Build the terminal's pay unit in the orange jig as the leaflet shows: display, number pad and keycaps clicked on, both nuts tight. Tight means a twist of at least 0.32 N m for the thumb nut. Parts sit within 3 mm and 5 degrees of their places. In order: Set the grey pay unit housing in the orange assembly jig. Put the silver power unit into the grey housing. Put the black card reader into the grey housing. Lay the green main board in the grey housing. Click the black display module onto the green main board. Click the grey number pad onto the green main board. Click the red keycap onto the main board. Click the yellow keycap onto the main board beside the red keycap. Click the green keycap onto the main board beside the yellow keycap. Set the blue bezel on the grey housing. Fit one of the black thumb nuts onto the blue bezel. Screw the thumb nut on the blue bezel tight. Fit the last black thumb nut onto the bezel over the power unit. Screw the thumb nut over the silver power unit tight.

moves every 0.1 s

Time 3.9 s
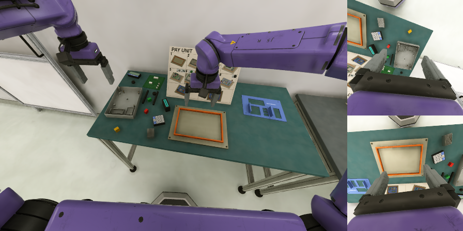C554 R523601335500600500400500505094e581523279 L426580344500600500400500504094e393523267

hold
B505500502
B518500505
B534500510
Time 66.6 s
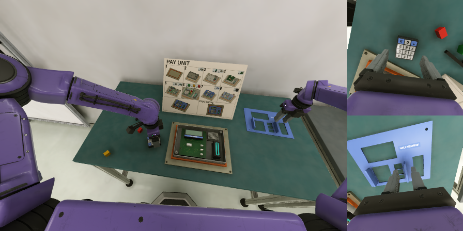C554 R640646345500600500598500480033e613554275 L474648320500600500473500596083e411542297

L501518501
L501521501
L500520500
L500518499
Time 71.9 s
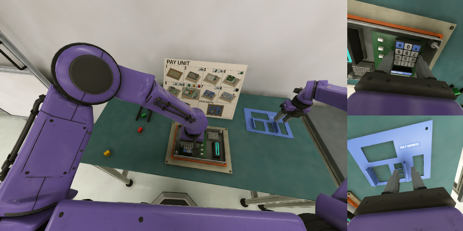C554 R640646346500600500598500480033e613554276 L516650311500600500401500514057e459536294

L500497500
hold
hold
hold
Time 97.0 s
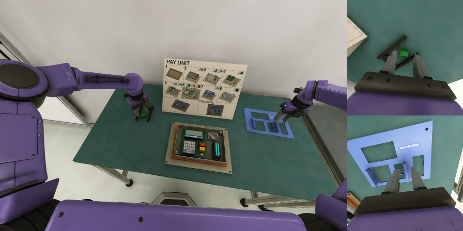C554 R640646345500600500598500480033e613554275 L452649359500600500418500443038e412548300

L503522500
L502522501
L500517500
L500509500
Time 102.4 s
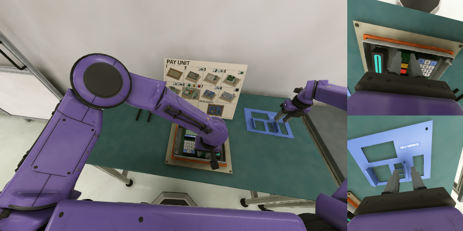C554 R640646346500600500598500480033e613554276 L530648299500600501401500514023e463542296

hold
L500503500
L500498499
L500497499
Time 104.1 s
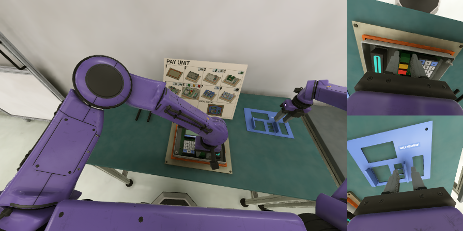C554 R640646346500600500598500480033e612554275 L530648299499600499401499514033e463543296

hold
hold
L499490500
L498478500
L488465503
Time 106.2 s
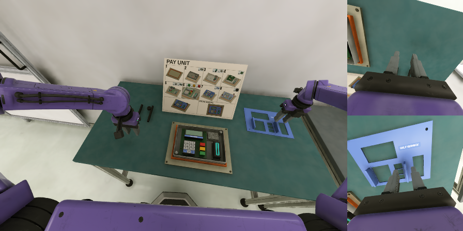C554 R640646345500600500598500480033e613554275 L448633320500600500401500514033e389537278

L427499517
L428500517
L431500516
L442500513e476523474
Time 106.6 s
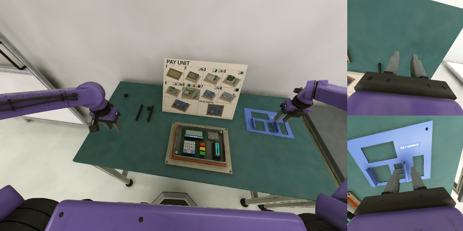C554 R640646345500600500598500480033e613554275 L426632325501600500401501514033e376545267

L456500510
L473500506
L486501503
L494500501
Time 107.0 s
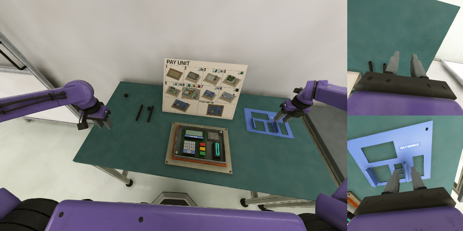C554 R640646345500600500598500480033e613554275 L417632327500600499401500514033e372550262

hold
hold
hold
R500506500500500499494
R501513500500500499490
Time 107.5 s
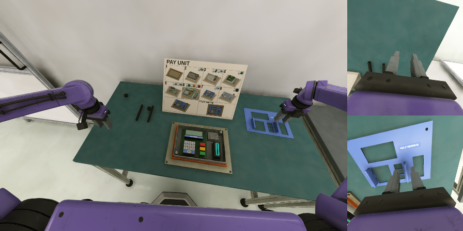C554 R640647346500600500598500480023e613554276 L417632327500600500401500514033e372550262

R501520500
R501523500500500500497
R500523500
R500520500
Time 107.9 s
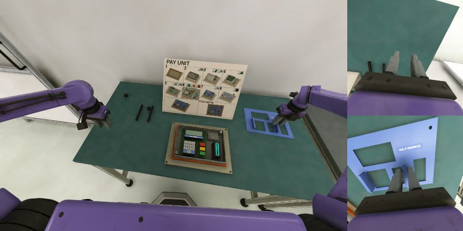C554 R640654345500600500598500480020e612558277 L417632327499600499401500514033e372550262

R500514500 L500500500
R500507500
hold
R500500500500500500480
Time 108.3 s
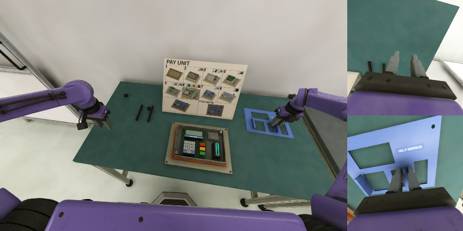C554 R640657345500600500598500481020e612560278 L417632327500600499401500514033e372550262

hold
hold
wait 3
R500489499
R500477499
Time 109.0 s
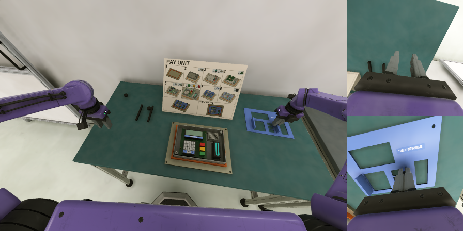C554 R641656345500600500598500481005e612560278 L417632327499600499401500514033e372550262

R499459500
R497446498
R487443490e500459479
R475448480
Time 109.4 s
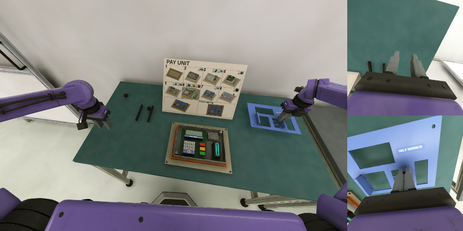C554 R639642345500600500598500481005e613551273 L417632327499600499401500514033e372550262

R461465468
R452481459499499500500
R446493454
R443498453
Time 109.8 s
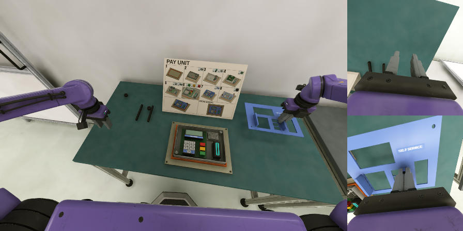C554 R626633334501600500598499481005e614537261 L417632327500600499401500514033e372550262

R441500454499499501500e495472470
R439500456e491473475
R437500460499499501500e488475482
R435500464e486478488
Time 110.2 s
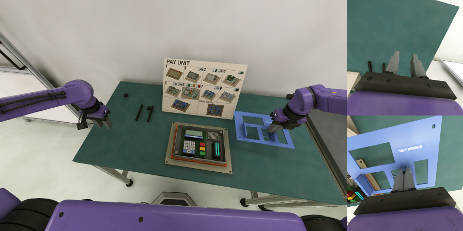C554 R608633320501600500598499482005e612528253 L417632327499600499401500514033e372550262

R432500469500499501500e484480495
R431501474
R429500480500498501500
R428500484
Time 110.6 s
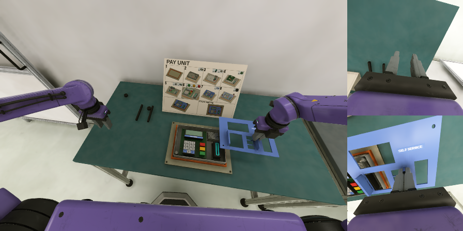C554 R586633312501600500599499483005e606522252 L417632327499600499401499514033e372550262

R426500490
R426500494e469491529
R425501498500499501500
R426501499
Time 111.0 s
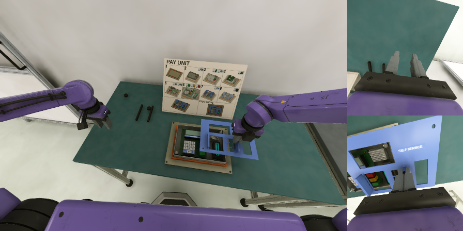C554 R563633309501600500599499484005e597519261 L417632327499600499401499514033e372550262

R427503500500498501500
R432505500
R446511499
R464517499e472506524
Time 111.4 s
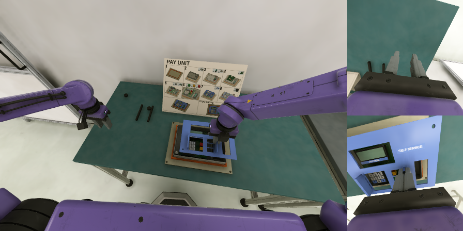C554 R542635309502600500599498485005e585519271 L417632327499600499401500514033e372550262

R481517499
R492513500
R497507500
hold
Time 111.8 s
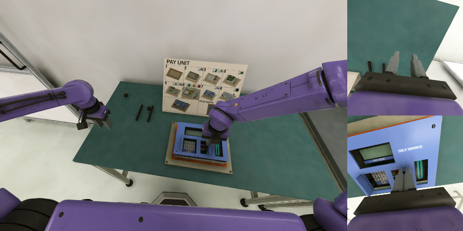C554 R537639309501600500599499486005e580520276 L417632327499600499401500514033e372550262

hold
hold
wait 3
R500502501500500501500
R500504502
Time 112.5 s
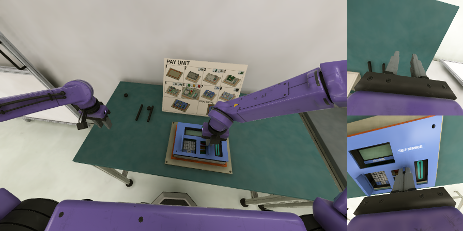C554 R537640309501600500599499486005e579520276 L417632327500600499401500514033e372550262

R500507502
R500508501500500501500
R500509501
R500510500
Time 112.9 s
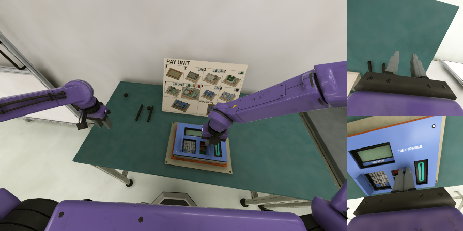C554 R537642310500600500599500486005e579522278 L417632327500600499401500514033e372550262

R500510500
R500509500
R500507500
hold
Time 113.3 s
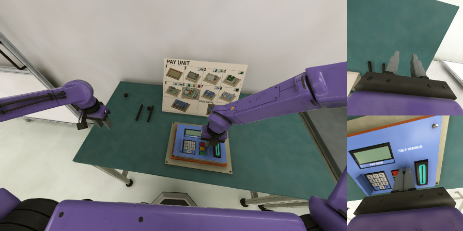C554 R537645310500600500599500486005e578523280 L417632327500600499401500514033e372550262

hold
hold
hold
R500502499499500500510
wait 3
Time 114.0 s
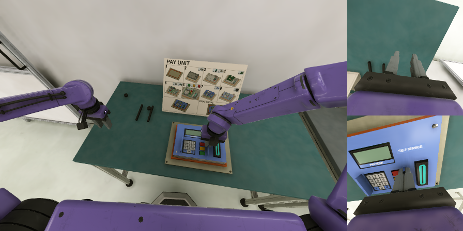C554 R537645310500600500599500486005e578523280 L417632327500600500401500514033e372550262

hold
hold
hold
hold
R500491500 L506500507500507500500
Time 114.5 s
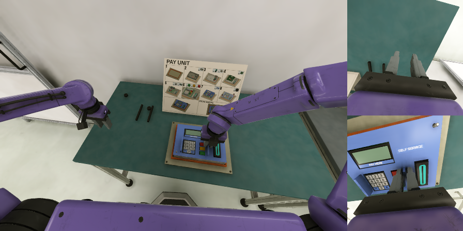C554 R537646310500600499599500486015e578524280 L417632327500600499401500514033e372550262

R503481500 L512501515500514500505
R514471500 L522501527500525500500
R528468499500500500504 L529502536500534500503
R545474497e536489464 L536502543500541500500
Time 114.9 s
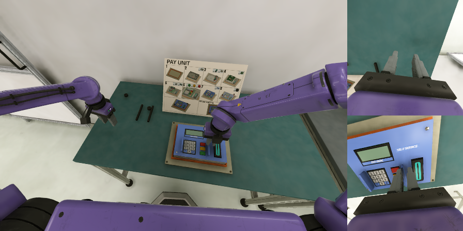C554 R541639310500600500599500486019e584521274 L422633334499600499406500535040e378546270

R556484496500500500503e538494463 L540503546501544500504
R563492495e537498464 L542503548501545499500
R566496495e536502464 L542503548500546499500
R567497495e534504464 L541503549500546499500
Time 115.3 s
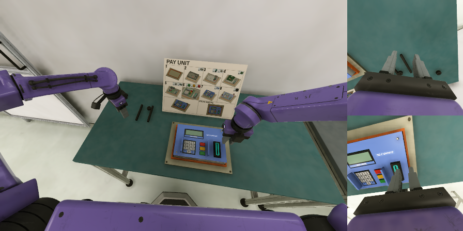C554 R559634309499600500599501486022e596519262 L434633349499600499434500575044e389547286

R568498495500500499505e530506465 L541503548501546499506
R568498495e527506466 L540503548501546499500
R568498495e523507468 L539505548501545499500
R566498495e519507470 L537515545501542499500
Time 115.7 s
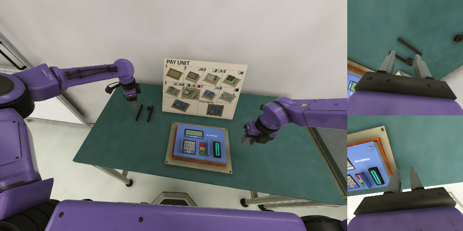C554 R580633307499600500599501486027e606521251 L447635364500600499478501598050e403554298

R562498496499500499503e510502477 L533526540501538500500
R552498496e500496487 L523533528501527500500
R539498497e492491496 L513533516501516500503
R524499498500500499500e492492500 L504526507
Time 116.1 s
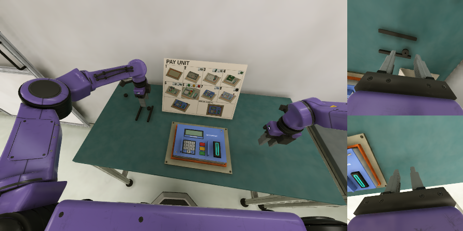C554 R597633306499600500599501486030e607521245 L455643374499600499512502599053e415564305

L500517503
L499508501
hold
R501500500
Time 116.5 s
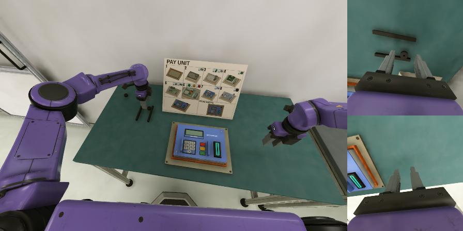C554 R601633306500600500599500486030e607520245 L456648375500600499514501599053e417567306

hold
hold
hold
hold
hold
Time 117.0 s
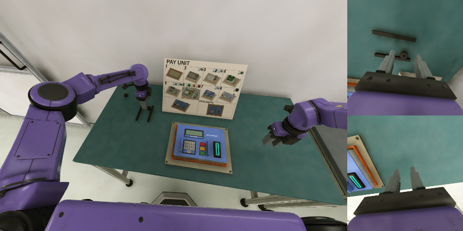C554 R601633306500600500599500486030e607520245 L456648375500600500514500599053e417567306

L501506499500500500492
L502512498500500500488
L502519498
L501522499501500499497
